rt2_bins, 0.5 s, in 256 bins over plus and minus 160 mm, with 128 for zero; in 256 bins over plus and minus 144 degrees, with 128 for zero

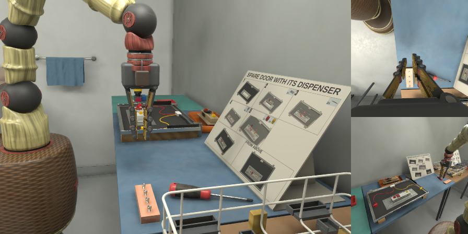R 455 -365 88, 0 1 -100, 100 9 0, 17. Camera 431 -1037 301, 17 95 -25, 99 -17 2

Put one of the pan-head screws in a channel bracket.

0 132 33 106 128 128 128 222
